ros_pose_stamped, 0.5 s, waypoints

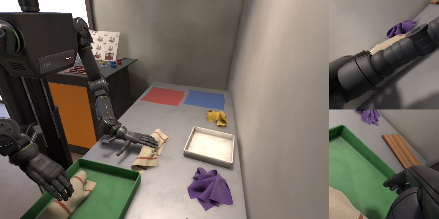R 375 -376 932, -5 0 -100, 100 0 -5, 81, tips 12 -11 103, 18 86 105, 3 89 105, -11 90 102, -24 88 86. L 495 -31 797, 46 1 -89, -89 0 -46, 81, tips 103 -1 27, 22 -122 80, 4 -129 85, -14 -121 82, -32 -106 69. Base. Camera 755 -643 1383, -22 85 -48, 97 26 3
right_pose: {position: {x: 0.3753, y: -0.3764, z: 0.9323}, orientation: {x: -0.706, y: -0.708, z: 0.016, w: 0.019}}
right_gripper: {position: 0.0806}
right_thumb: {thumb_x: 0.0125, thumb_y: -0.0109, thumb_z: 0.1031}
right_index: {index_x: 0.0175, index_y: 0.0856, index_z: 0.1053}
right_middle: {middle_x: 0.0033, middle_y: 0.0895, middle_z: 0.1054}
right_ring: {ring_x: -0.0108, ring_y: 0.0901, ring_z: 0.1022}
right_little: {little_x: -0.0238, little_y: 0.0881, little_z: 0.0856}
left_pose: {position: {x: 0.4949, y: -0.0314, z: 0.7971}, orientation: {x: -0.688, y: 0.686, z: -0.164, w: 0.168}}
left_gripper: {position: 0.0806}
left_thumb: {thumb_x: 0.1027, thumb_y: -0.0013, thumb_z: 0.0269}
left_index: {index_x: 0.0224, index_y: -0.1215, index_z: 0.0800}
left_middle: {middle_x: 0.0037, middle_y: -0.1291, middle_z: 0.0853}
left_ring: {ring_x: -0.0145, ring_y: -0.1215, ring_z: 0.0819}
left_little: {little_x: -0.0324, little_y: -0.1055, little_z: 0.0685}
base: {forward: 0.0000, left: 0.0000, turn_left: 0.000}

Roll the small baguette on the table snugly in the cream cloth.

right_pose: {position: {x: 0.3753, y: -0.3763, z: 0.9323}, orientation: {x: -0.706, y: -0.708, z: 0.017, w: 0.019}}
right_thumb: {thumb_x: 0.0123, thumb_y: -0.0110, thumb_z: 0.1032}
right_index: {index_x: 0.0178, index_y: 0.0891, index_z: 0.1038}
right_middle: {middle_x: 0.0033, middle_y: 0.0887, middle_z: 0.1056}
right_ring: {ring_x: -0.0108, ring_y: 0.0903, ring_z: 0.1022}
right_little: {little_x: -0.0232, little_y: 0.0872, little_z: 0.0860}
left_pose: {position: {x: 0.5153, y: -0.0301, z: 0.7931}, orientation: {x: -0.693, y: 0.690, z: -0.146, w: 0.149}}
left_thumb: {thumb_x: 0.1022, thumb_y: -0.0003, thumb_z: 0.0268}
left_index: {index_x: 0.0222, index_y: -0.1194, index_z: 0.0827}
left_middle: {middle_x: 0.0037, middle_y: -0.1284, middle_z: 0.0858}
left_ring: {ring_x: -0.0145, ring_y: -0.1198, ring_z: 0.0838}
left_little: {little_x: -0.0322, little_y: -0.1032, little_z: 0.0716}
base: {forward: -0.0001, left: -0.0004, turn_left: 0.000}
